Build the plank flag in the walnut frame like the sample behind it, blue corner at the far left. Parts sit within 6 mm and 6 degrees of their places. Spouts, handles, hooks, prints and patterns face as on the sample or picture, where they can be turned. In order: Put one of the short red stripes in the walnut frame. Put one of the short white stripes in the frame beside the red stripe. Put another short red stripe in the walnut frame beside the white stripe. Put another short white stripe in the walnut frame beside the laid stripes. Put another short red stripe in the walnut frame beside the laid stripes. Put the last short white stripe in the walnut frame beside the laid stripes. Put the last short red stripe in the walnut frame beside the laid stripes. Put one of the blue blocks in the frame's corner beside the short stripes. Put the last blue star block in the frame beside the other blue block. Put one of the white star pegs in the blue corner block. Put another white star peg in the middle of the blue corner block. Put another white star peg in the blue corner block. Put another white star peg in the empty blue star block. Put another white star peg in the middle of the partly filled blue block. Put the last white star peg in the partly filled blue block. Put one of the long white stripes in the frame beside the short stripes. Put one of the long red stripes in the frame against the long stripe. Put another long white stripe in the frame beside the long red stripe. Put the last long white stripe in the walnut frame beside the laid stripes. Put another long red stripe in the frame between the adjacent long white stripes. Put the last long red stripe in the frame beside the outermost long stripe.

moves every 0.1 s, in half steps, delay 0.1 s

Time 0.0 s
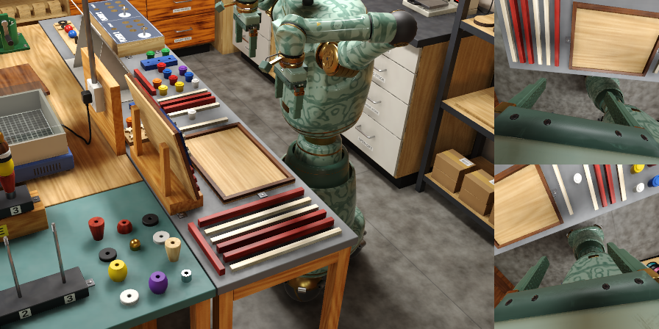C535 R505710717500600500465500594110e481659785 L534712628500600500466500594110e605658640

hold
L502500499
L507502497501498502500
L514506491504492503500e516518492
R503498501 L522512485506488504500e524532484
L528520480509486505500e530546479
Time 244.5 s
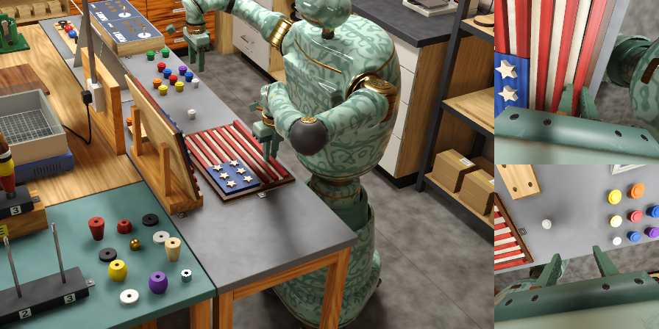C535 R465737736500600500454500589060e493700800 L526767646497600503589501545015e542701574

L501504502495500498500
L501504502
L501504502
L500502500499500498500
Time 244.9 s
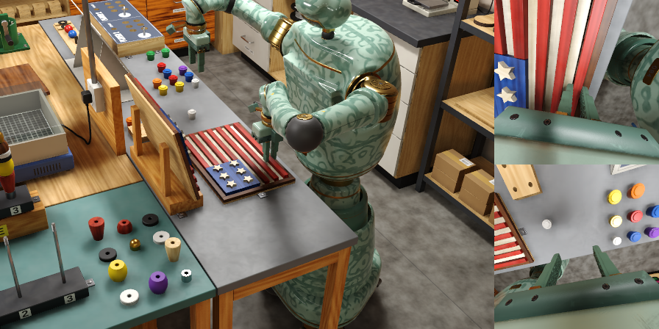C535 R465737736500600500454500589060e493700800 L526768646498600500589501545015e540701576

hold
L500504500
hold
hold
L500504500500500500510
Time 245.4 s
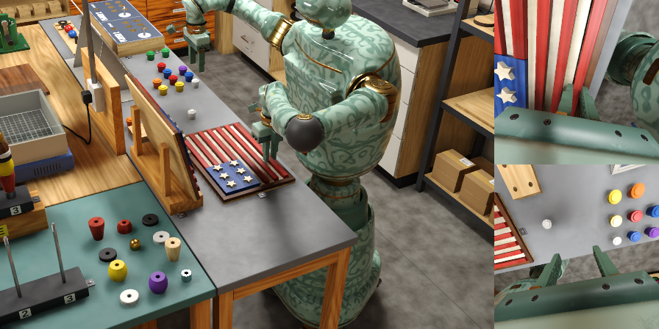C535 R465737736500600500454500589060e493700800 L526768646499600500589501545015e540701576

L500504500500500500505
hold
hold
L503496501
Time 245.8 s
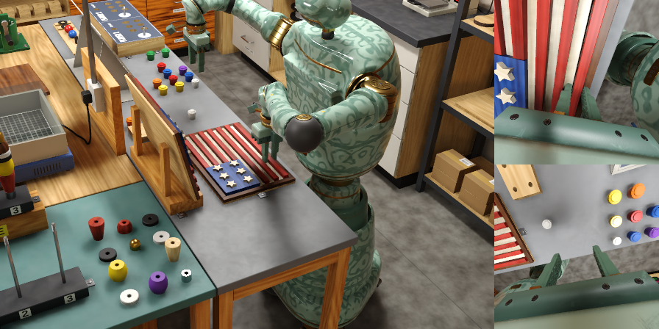C535 R465737736500600500454500589060e493700800 L525769646499600500589501545020e540701576

L501490502
L500482500
L500476500
L503470496500500500540
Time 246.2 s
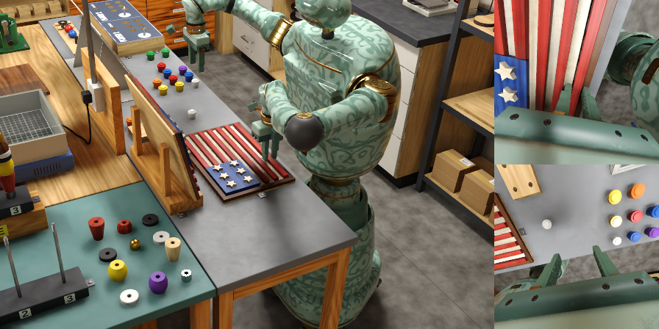C535 R465737736500600500454500589060e493700800 L525767646499600500589501545020e540699576

L503464488500500500540
L503458465500500500540e535480472
L505456436500500500512
L508456414
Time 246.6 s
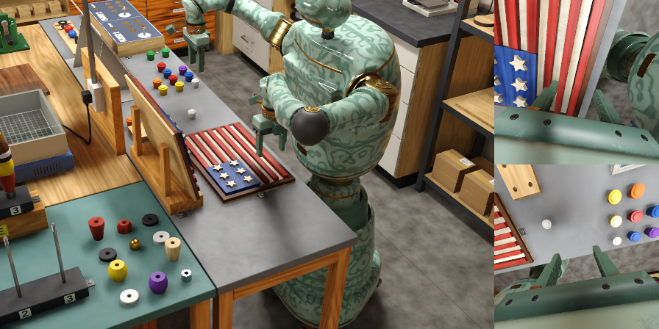C535 R465737736500600500454500589060e493700800 L526759643499600500589501545066e544694573

L510458406
L510460406
L509460407
L508460405
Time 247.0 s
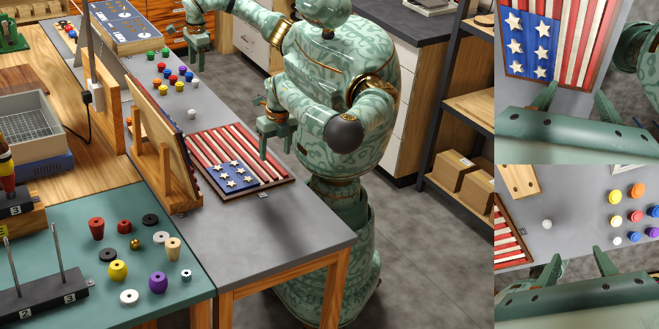C535 R465737736500600500454500589060e493700800 L528750624498600500589501545069e564692560

L510460404
L510460404500500500500
L509458403
L508464414
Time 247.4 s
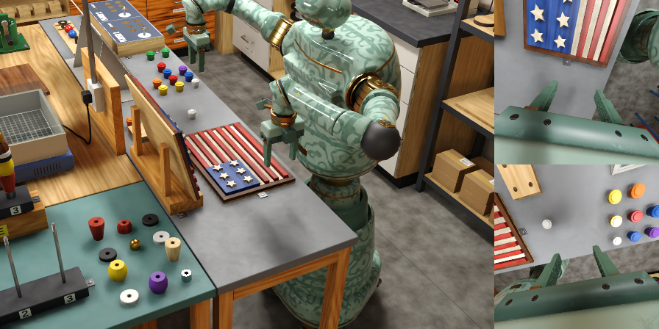C535 R465737736500600500454500589060e493700800 L529742604498600500589501545069e584692555

L506474435
L503484461
hold
L501498497
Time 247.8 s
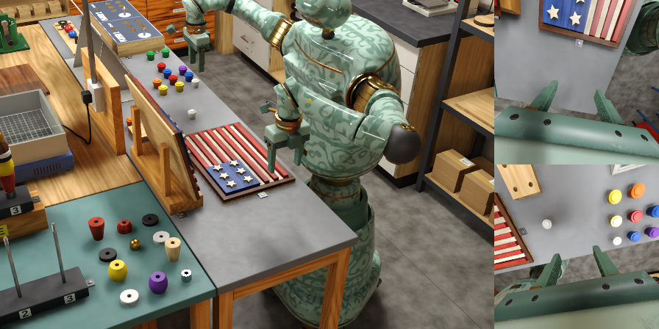C535 R465737736500600500454500589060e493700800 L531736590498600500589501545069e594693554

hold
hold
hold
L500500500
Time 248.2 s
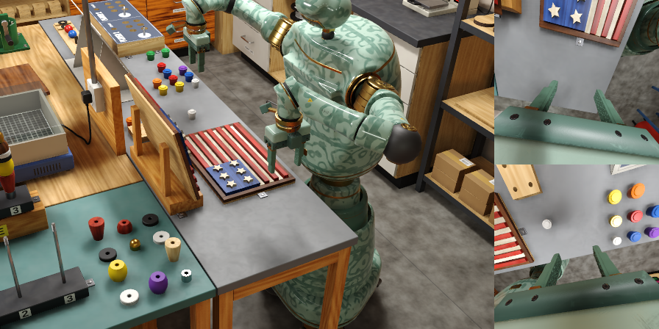C535 R465737736500600500454500589060e493700800 L531736589499600500589501545069e594693554

hold
hold
hold
hold
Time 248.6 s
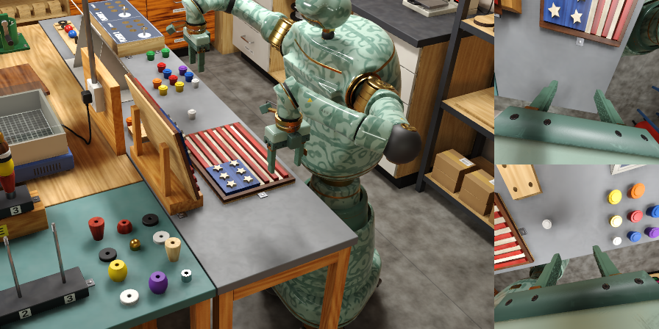C535 R465737736500600500454500589060e493700800 L531736589499600500589501545069e594693554

done
